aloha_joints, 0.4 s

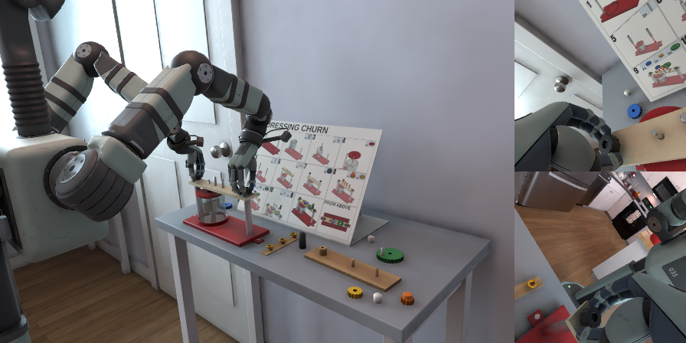R joints 131 -4 5 73 -31 -96 -151, 471 -151 140, 0 0 -100, -98 -17 0, 24, tips 13 18 105, 20 55 106, 5 55 105, -8 34 55. L joints 140 1 56 112 69 -8 40, 475 70 140, 1 0 -100, -87 -50 -1, 22, tips 13 -21 105, 20 -57 105, 5 -56 106, -8 -34 55. Torso joints 681. Base. Camera -184 -902 469, 66 70 -27, 72 -69 -7
[2.445, 0.013, 0.969, 1.958, 1.211, -0.136, 0.704, 0.28, 0.013, -0.021, 0.105, 0.020, -0.057, 0.105, 0.005, -0.056, 0.106, -0.008, -0.034, 0.055, 2.284, -0.074, 0.085, 1.271, -0.542, -1.669, -2.643, 0.30, 0.013, 0.018, 0.105, 0.020, 0.055, 0.106, 0.005, 0.055, 0.105, -0.008, 0.034, 0.055, 0.681, 0.000, 0.000, 0.000]

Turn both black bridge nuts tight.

[2.463, 0.170, 0.942, 2.072, 1.036, 0.023, 0.375, 0.06, 0.015, -0.043, 0.098, 0.018, -0.047, 0.103, 0.005, -0.045, 0.102, -0.008, -0.034, 0.052, 2.281, 0.082, 0.212, 1.309, -0.373, -1.605, -2.444, 0.06, 0.015, 0.044, 0.097, 0.018, 0.043, 0.102, 0.005, 0.044, 0.101, -0.008, 0.034, 0.052, 0.681, 0.000, 0.000, 0.000]
